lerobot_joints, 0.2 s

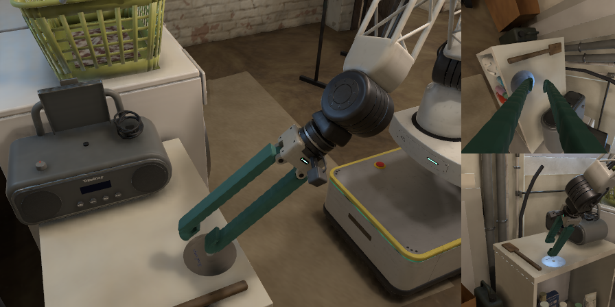R joints -26 32 106 108 -31 18, 1026 245 81, 62 -25 -74, 69 -28 67, 40. Torso joints 192. Camera 1189 806 738, -30 -73 -61, -92 39 -2
{"j1.pos": -25.9, "j2.pos": 32.3, "j3.pos": 105.8, "j4.pos": 108.5, "j5.pos": -31.4, "j6.pos": 18.4, "grip.pos": 21, "t1.pos": 191.5}

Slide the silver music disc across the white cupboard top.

{"j1.pos": -25.9, "j2.pos": 32.3, "j3.pos": 105.9, "j4.pos": 108.0, "j5.pos": -31.4, "j6.pos": 18.9, "grip.pos": 21, "t1.pos": 191.5}
